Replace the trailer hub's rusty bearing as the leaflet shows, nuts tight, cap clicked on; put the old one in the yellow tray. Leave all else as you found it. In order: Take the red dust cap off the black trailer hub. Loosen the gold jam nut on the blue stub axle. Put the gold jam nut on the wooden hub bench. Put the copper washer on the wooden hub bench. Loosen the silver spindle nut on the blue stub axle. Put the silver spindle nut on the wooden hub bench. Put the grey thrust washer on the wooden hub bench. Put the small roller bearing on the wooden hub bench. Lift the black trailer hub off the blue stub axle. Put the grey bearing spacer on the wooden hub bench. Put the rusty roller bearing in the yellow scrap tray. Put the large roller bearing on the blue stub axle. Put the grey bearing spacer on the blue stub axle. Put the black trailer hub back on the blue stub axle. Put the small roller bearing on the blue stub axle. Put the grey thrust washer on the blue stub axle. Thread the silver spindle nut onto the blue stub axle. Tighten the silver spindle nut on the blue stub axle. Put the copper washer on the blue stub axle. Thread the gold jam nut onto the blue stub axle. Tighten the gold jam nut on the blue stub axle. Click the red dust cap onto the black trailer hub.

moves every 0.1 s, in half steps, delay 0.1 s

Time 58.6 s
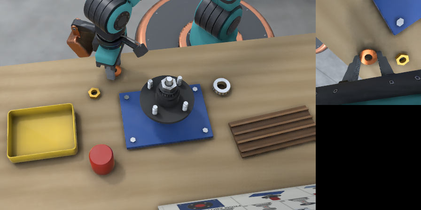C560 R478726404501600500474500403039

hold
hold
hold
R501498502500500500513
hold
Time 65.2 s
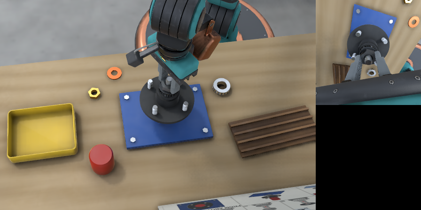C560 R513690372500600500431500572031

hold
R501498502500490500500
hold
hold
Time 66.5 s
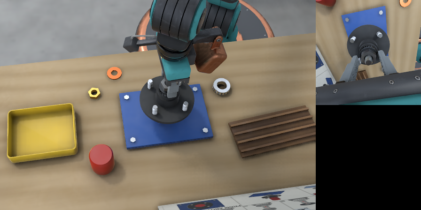C560 R513690371500600501489499599047

R500498502498648500500
R501496502500648500500
R501496502500648500500
R501496502500648500500
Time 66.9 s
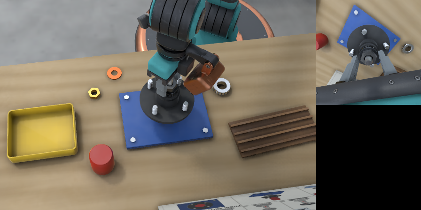C560 R513690371500600500565500576047

R503498502500646500500
R503498504500646500500
R501498502500646500500
R502498502500648502500
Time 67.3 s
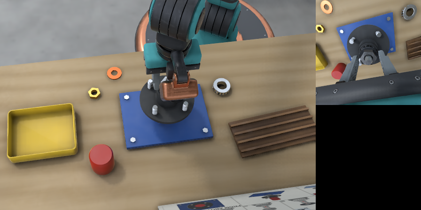C560 R513690371500600500600499505047

R500498502500648502500
R501498502501648502500
R501498502498648501500
R501498501499648501500
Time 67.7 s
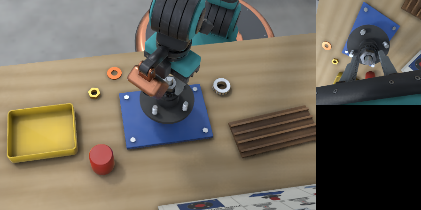C560 R513690371500600500572500431047

R503496502500648500500
R501496503500646500500
R502498502500646500500
R500498502500646500500
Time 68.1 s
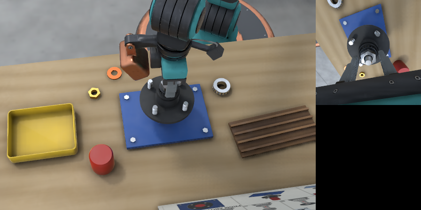C560 R513690371500600500498500400047

R502498502500648500500
R501498502500646500500
R501498502500612500500
R501498501500566500500
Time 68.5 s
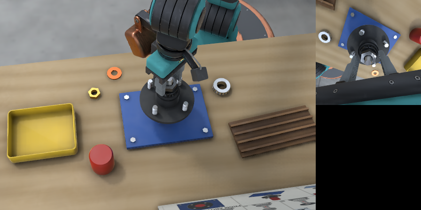C560 R513690371500600500426500432047

hold
hold
hold
hold
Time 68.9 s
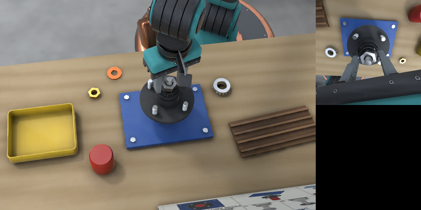C560 R513690371500600500410500456047

R501496503500500500460
R501496503500500500460
R501496503500500500460
hold
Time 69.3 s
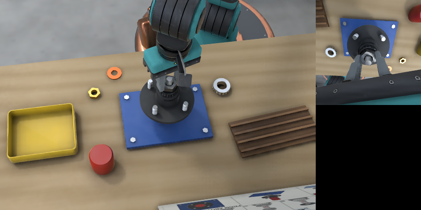C560 R513690371500600500410500456031

R501498503500482500500
R501498503500440500500
R501498503500398500500
R501496503500368500500
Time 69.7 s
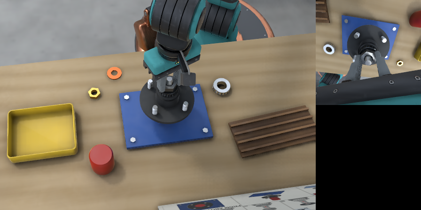C560 R513690371500600500418500442031

R500496503500356500500
R500496503500350500500
R501496502500350500500
R501496502500350500500
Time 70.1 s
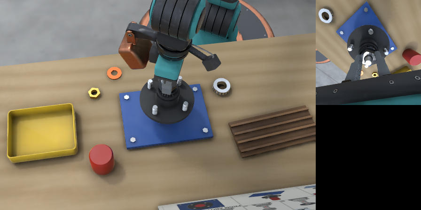C560 R513690371500600500483500401031

R500496502500350500500
R500496502500350500500
R501496503500350500500
R501496503500350500500
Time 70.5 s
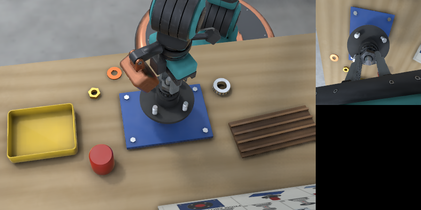C560 R513690372500600500562500421031

R501496501500350500500
R501496502500350500500
R501496502500350500500
R500496502500350500500
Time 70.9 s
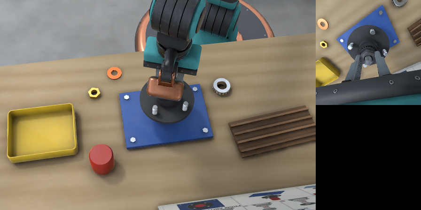C560 R513690372500600500600500492031

R500496502500350500500
R501496502500350500500
R502496501500350500500
R502496501500350500500
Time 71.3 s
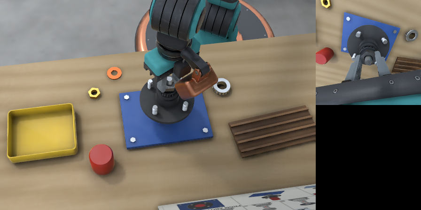C560 R513690372500600500573500568031

R501496502500350500500
R501496502500348500500
R501496502500348500500
R502496502500350500500
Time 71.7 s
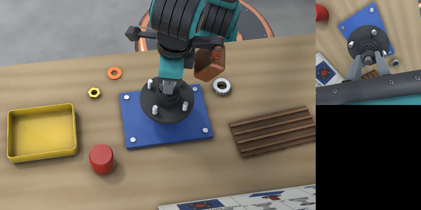C560 R513690371500600500499500600031

R502496502500350500500
R501496503500360500500
R501496503500400500500
hold
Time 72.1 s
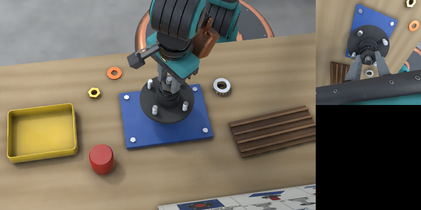C560 R513690371500600500427500568031

R503498503500480500500
hold
hold
R502498503500506500516
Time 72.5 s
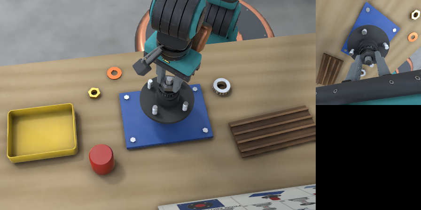C560 R513690371500600500417500556031

R502496503500532500500
R501496502500566500500
R501496502500602500500
R501498501500626500500
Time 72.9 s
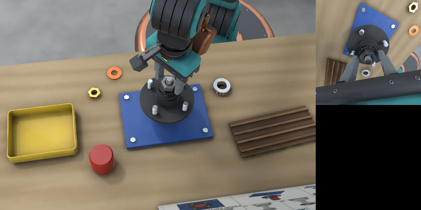C560 R513689372500600500430500572047

R502498501500640500500
R501498503500646500500
R501498503498648499500
R502498502498648500500
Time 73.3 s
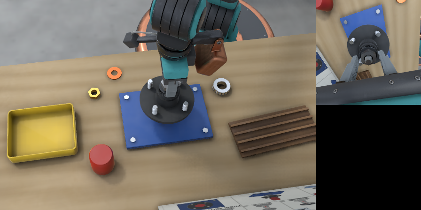C560 R513690371500600501499499600047

R502498502498648500500
R501498502500648500500
R501498502500648500500
R500496503500648500500
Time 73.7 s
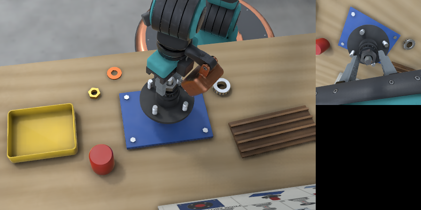C560 R513690371500600500572500569047

R500496503500646500500
R501496503500646500500
R501498502500646500500
R502498502500648502500
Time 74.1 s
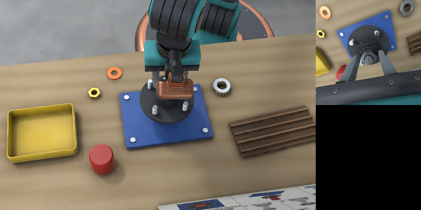C560 R513689371500600500600500495047

R502498502500648502500
R503498501498648501500
R501498502498648501500
R501498501500648500500
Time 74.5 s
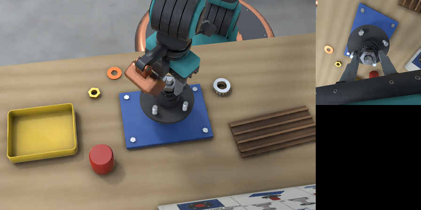C560 R513690371500600500564500424047

R501498503500648500500
R502498501500646500500
R502496502500646500500
R502496502500646500500
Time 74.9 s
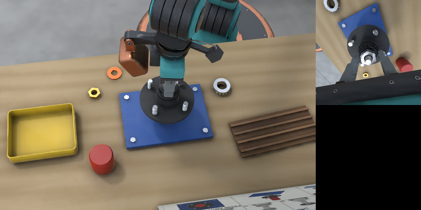C560 R513690371500600500488500401047

R500498502500648500500
R501498502500646500500
R501498502500612500500
R501498501500566500500
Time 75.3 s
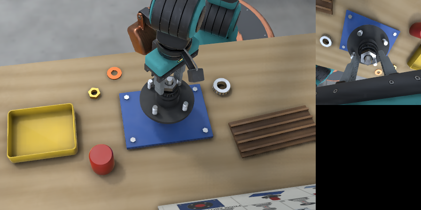C560 R513690371500600500420500440047

hold
hold
hold
hold
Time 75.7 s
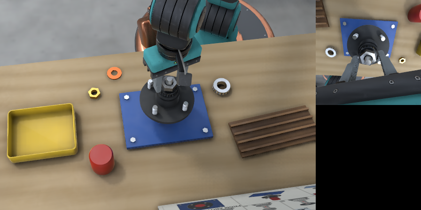C560 R513690371500600500410500456047

R501496503500500500460
R501496503500500500460
R501496503500500500460
R501498503500500500490
R501498503500482500490
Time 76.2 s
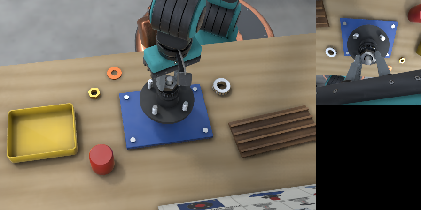C560 R513690371500600500410500456031

R501498503500440500490
R501498503500396500500
R501496503500368500500
R502496501500356500500
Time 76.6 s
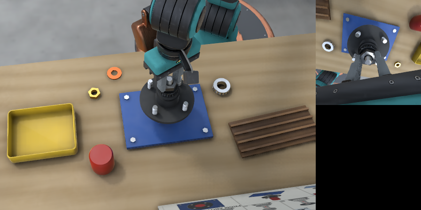C560 R513690371500600500424500436031

R501496502500352500500
R501496502500350500500
R501496502500350500500
R502496502500350500500
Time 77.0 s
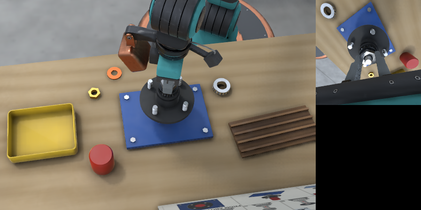C560 R513689371500600500493500400031

R502496502500350500500
R501496503500350500500
R501496503500350500500
R500496503500350500500
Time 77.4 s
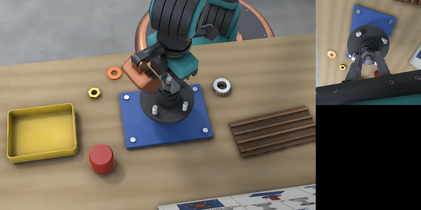C560 R513689371500600500569500428031

R501496502500350500500
R501496502500350500500
R500496502500350500500
R502496502500350500500
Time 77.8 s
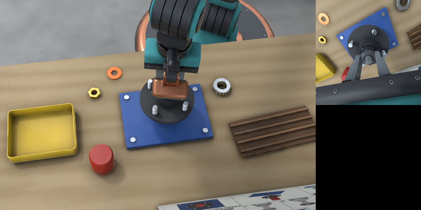C560 R513689371500600500600500502031

R501496502500350500500
R501496503500350500500
R500496503500350500500
R501496502500348500500
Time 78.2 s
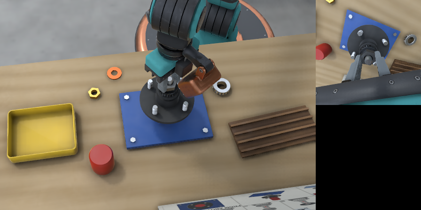C560 R513689371500600500566500575031

R501496502500348500500
R501496502500350500500
R502496502500350500500
R502496502500350500500
